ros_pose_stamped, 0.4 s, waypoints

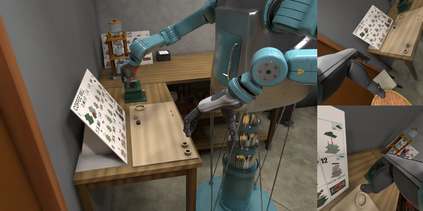R 522 -281 171, 15 1 -99, 35 -94 4, 29, tips 15 16 124, 15 77 125, 6 43 75. L 309 350 242, 0 0 -100, -86 50 0, 96, tips 15 12 123, 21 -106 124, 4 -106 125. Base. Camera 509 822 588, -12 -88 -46, -99 16 -5
right_pose: {position: {x: 0.5219, y: -0.2812, z: 0.1709}, orientation: {x: 0.981, y: 0.178, z: 0.076, w: 0.008}}
right_gripper: {position: 0.0294}
right_thumb: {thumb_x: 0.0152, thumb_y: 0.0157, thumb_z: 0.1245}
right_index: {index_x: 0.0153, index_y: 0.0768, index_z: 0.1252}
right_middle: {middle_x: 0.0061, middle_y: 0.0433, middle_z: 0.0746}
left_pose: {position: {x: 0.3090, y: 0.3498, z: 0.2416}, orientation: {x: -0.498, y: 0.867, z: 0.000, w: 0.002}}
left_gripper: {position: 0.0960}
left_thumb: {thumb_x: 0.0151, thumb_y: 0.0120, thumb_z: 0.1231}
left_index: {index_x: 0.0212, index_y: -0.1056, index_z: 0.1242}
left_middle: {middle_x: 0.0041, middle_y: -0.1062, middle_z: 0.1253}
base: {forward: 0.0000, left: 0.0000, turn_left: 0.000}

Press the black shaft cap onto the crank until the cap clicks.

right_pose: {position: {x: 0.4897, y: -0.1630, z: 0.0792}, orientation: {x: 0.950, y: 0.311, z: 0.014, w: -0.002}}
right_gripper: {position: 0.0255}
right_thumb: {thumb_x: 0.0153, thumb_y: 0.0170, thumb_z: 0.1245}
right_index: {index_x: 0.0153, index_y: 0.0755, index_z: 0.1252}
right_middle: {middle_x: 0.0062, middle_y: 0.0433, middle_z: 0.0747}
left_pose: {position: {x: 0.3090, y: 0.3500, z: 0.2414}, orientation: {x: -0.498, y: 0.867, z: 0.000, w: 0.002}}
